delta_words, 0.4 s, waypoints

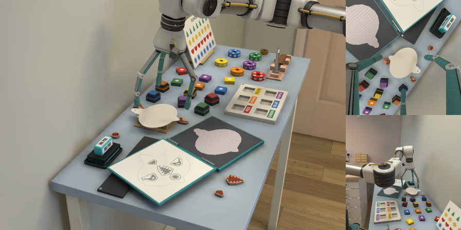R -29 563 1073, -14 99 6, -91 -15 38, 138, tips 0 -75 199, 65 38 200, -65 38 199. Base. Camera 648, 0 50 87, 100 0 0

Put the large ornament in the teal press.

R left 9 down 56 away 3 tipnear 3 tipright 7 close 1t500500500i500500500m500500501 B500500500
